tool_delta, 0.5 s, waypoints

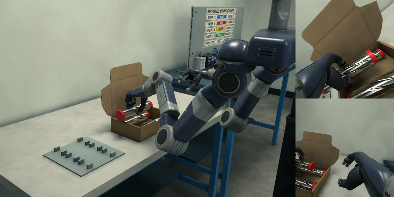R 202 423 1533, -67 73 -14, -63 -45 63, 46, tips 15 16 124, 23 77 125, 6 77 125, -10 40 66, -22 39 59. L -43 497 1350, -17 98 14, 76 22 -61, 34, tips 15 -22 124, 23 -70 125, 6 -70 126, -11 -42 56, -22 -42 51. Base. Camera 610, 1 31 95, 100 -4 0

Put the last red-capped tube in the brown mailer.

R500500500500500500501t500500500i500501500m500500500r500500500l500500499 L554502499502500500485t503466488i498516495m499517493r500500500l500500500 B500500500
